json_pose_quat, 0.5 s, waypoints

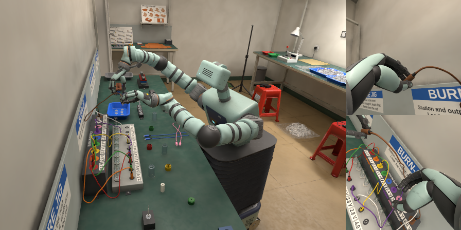R 667 -190 311, -5 19 -98, 98 20 -1, 30, tips 13 18 104, 20 61 106, 5 61 105. L 699 -18 337, 89 -30 -33, -44 -43 -79, 7, tips 12 -29 104, 20 -49 105, 5 -49 105. Base. Camera 965 901 747, -44 -78 -45, -88 47 5
{"right": {"position": [0.667, -0.190, 0.311], "rotation": [0.079, -0.631, -0.770, -0.057], "gripper": 0.030, "thumb": [0.013, 0.018, 0.104], "index": [0.020, 0.061, 0.106], "middle": [0.005, 0.061, 0.105]}, "left": {"position": [0.699, -0.018, 0.337], "rotation": [0.190, -0.647, 0.498, -0.545], "gripper": 0.007, "thumb": [0.012, -0.029, 0.104], "index": [0.020, -0.049, 0.105], "middle": [0.005, -0.049, 0.105]}, "base": [0.000, 0.000, 0.000]}

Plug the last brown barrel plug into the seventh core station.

{"right": {"position": [0.631, -0.109, 0.348], "rotation": [0.221, -0.770, -0.591, -0.090]}, "left": {"position": [0.629, -0.048, 0.319], "rotation": [0.189, -0.647, 0.498, -0.545], "gripper": 0.000, "thumb": [0.013, -0.046, 0.098], "index": [0.019, -0.041, 0.102], "middle": [0.005, -0.041, 0.101]}}
